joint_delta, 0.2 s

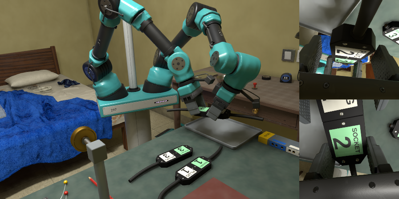R joints -31 49 102 -39 20 24, 646 106 926, 30 26 -92, 65 -76 0, 54. L joints -8 55 66 1 80 -128, 702 155 929, -35 -29 -89, 65 -76 -1, 85. Camera 1414 -294 1283, -91 25 -34, 29 96 -7

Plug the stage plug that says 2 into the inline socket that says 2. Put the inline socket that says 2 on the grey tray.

R500499501498498502490 L502498471499530499500
